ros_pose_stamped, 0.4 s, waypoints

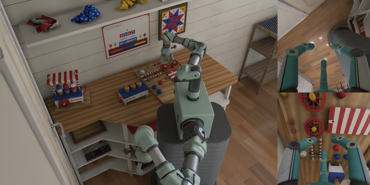R 91 -710 135, 1 1 -100, -3 100 1, 46, tips 0 -30 147, 27 16 147, -27 16 146. L 304 335 279, 0 0 -100, 42 -91 0, 60, tips 0 38 147, 33 -18 146, -33 -19 147. Base. Camera 304 1001 1395, 1 -73 -68, -100 2 -4
right_pose: {position: {x: 0.0907, y: -0.7099, z: 0.1353}, orientation: {x: -0.015, y: 1.000, z: 0.003, w: 0.005}}
right_gripper: {position: 0.0463}
right_thumb: {thumb_x: 0.0000, thumb_y: -0.0304, thumb_z: 0.1468}
right_index: {index_x: 0.0274, index_y: 0.0155, index_z: 0.1465}
right_middle: {middle_x: -0.0275, middle_y: 0.0156, middle_z: 0.1465}
left_pose: {position: {x: 0.3037, y: 0.3346, z: 0.2792}, orientation: {x: 0.976, y: 0.218, z: 0.001, w: 0.001}}
left_gripper: {position: 0.0596}
left_thumb: {thumb_x: 0.0000, thumb_y: 0.0380, thumb_z: 0.1467}
left_index: {index_x: 0.0328, index_y: -0.0184, index_z: 0.1462}
left_middle: {middle_x: -0.0326, middle_y: -0.0190, middle_z: 0.1467}
base: {forward: 0.0000, left: 0.0000, turn_left: 0.000}

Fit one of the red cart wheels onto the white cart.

right_pose: {position: {x: 0.0910, y: -0.7259, z: 0.1342}, orientation: {x: -0.239, y: 0.962, z: -0.006, w: 0.130}}
right_gripper: {position: 0.0358}
right_thumb: {thumb_x: 0.0000, thumb_y: -0.0261, thumb_z: 0.1458}
right_index: {index_x: 0.0226, index_y: 0.0131, index_z: 0.1465}
right_middle: {middle_x: -0.0228, middle_y: 0.0132, middle_z: 0.1465}
left_pose: {position: {x: 0.3035, y: 0.3347, z: 0.2787}, orientation: {x: 0.976, y: 0.218, z: 0.001, w: 0.001}}
left_gripper: {position: 0.0598}
left_thumb: {thumb_x: 0.0000, thumb_y: 0.0383, thumb_z: 0.1460}
left_index: {index_x: 0.0332, index_y: -0.0185, index_z: 0.1463}
left_middle: {middle_x: -0.0328, middle_y: -0.0185, middle_z: 0.1463}
base: {forward: 0.0000, left: -0.0001, turn_left: 0.000}
